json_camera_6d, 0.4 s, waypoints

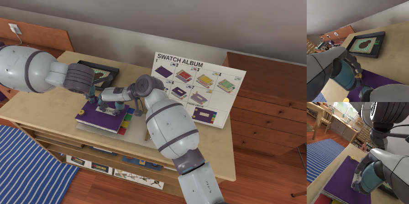R -199 35 697, -34 54 77, -91 -41 -12, 25, tips 21 35 153, 30 81 154, 6 81 154. L -304 -22 738, -8 63 77, 55 67 -50, 15, tips 21 -39 153, 34 -75 155, 8 -75 154. Base. Camera 672, 7 -63 -77
{"right": {"position": [-0.199, 0.035, 0.697], "rotation": [-0.247, 0.735, -0.631, -0.906, -0.406, -0.118], "gripper": 0.025, "thumb": [0.021, 0.035, 0.153], "index": [0.030, 0.081, 0.154], "middle": [0.006, 0.081, 0.154]}, "left": {"position": [-0.304, -0.022, 0.738], "rotation": [0.835, -0.383, 0.395, 0.545, 0.675, -0.497], "gripper": 0.015, "thumb": [0.021, -0.039, 0.153], "index": [0.034, -0.075, 0.155], "middle": [0.008, -0.075, 0.154]}, "base": [0.000, 0.000, 0.000]}

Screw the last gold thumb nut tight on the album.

{"right": {"position": [-0.200, 0.038, 0.701], "rotation": [-0.247, 0.734, -0.632, -0.905, -0.408, -0.121], "gripper": 0.031, "thumb": [0.021, 0.030, 0.154], "index": [0.030, 0.082, 0.155], "middle": [0.006, 0.082, 0.154]}, "left": {"position": [-0.305, -0.022, 0.741], "rotation": [0.992, 0.123, -0.001, -0.095, 0.766, -0.636], "gripper": 0.000, "thumb": [0.023, -0.055, 0.148], "index": [0.033, -0.068, 0.153], "middle": [0.008, -0.068, 0.152]}, "base": [0.000, 0.000, 0.000]}
